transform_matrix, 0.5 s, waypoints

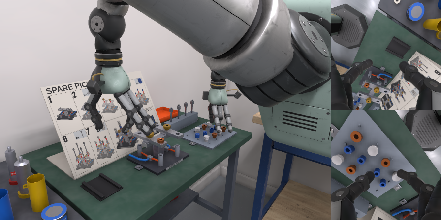R 428 -239 78, 1 0 -100, -78 62 0, 41, tips 0 -30 144, 23 102 129, 0 28 146, -23 103 129. L 423 270 223, 1 1 -100, 90 44 1, 50, tips 0 35 145, 23 -99 133, 0 -33 147, -23 -96 135. Base. Camera -47 613 463, 62 -71 -33, -75 -66 2
right matrix: -0.622 -0.783 0.008 0.428 -0.783 0.622 0.003 -0.239 -0.007 -0.004 -1.000 0.078; gripper: 0.041; thumb: 0.000 -0.030 0.144; index: 0.023 0.102 0.129; middle: 0.000 0.028 0.146; ring: -0.023 0.103 0.129
left matrix: -0.439 0.899 0.011 0.423 0.899 0.439 0.005 0.270 0.000 0.012 -1.000 0.223; gripper: 0.050; thumb: 0.000 0.035 0.145; index: 0.023 -0.099 0.133; middle: 0.000 -0.033 0.147; ring: -0.023 -0.096 0.135
base: 0.000 0.000 0.000

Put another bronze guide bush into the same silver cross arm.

right matrix: -0.595 -0.804 0.008 0.427 -0.804 0.595 0.001 -0.244 -0.006 -0.006 -1.000 0.067; thumb: 0.000 -0.031 0.144; ring: -0.023 0.102 0.129
left matrix: -0.439 0.899 0.011 0.423 0.899 0.439 0.005 0.271 0.000 0.012 -1.000 0.223; index: 0.023 -0.104 0.128; ring: -0.023 -0.100 0.132
